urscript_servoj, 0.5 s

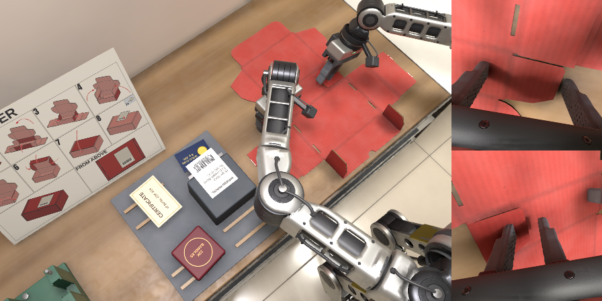R joints 82 23 -83 63 103 -75 33, 560 -63 29, -2 43 -90, -5 90 44, 29. L joints 89 22 -95 67 93 -83 48, 550 114 14, 1 -4 -100, -5 100 -4, 92. Torso joints 380. Camera 201 541 1059, 31 -23 -92, -59 -81 1
servoj([1.4338, 0.4026, -1.4474, 1.0965, 1.7949, -1.3084, 0.5827]) # right
rq_move(187) # right
servoj([1.5566, 0.3762, -1.6602, 1.1689, 1.6216, -1.4451, 0.8404]) # left
rq_move(42) # left
set_torso([0.380])

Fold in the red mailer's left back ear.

servoj([1.4279, 0.4001, -1.4491, 1.0886, 1.7939, -1.3053, 0.5762]) # right
rq_move(186) # right
servoj([1.5579, 0.3676, -1.6495, 1.1587, 1.6318, -1.4479, 0.8368]) # left
rq_move(44) # left
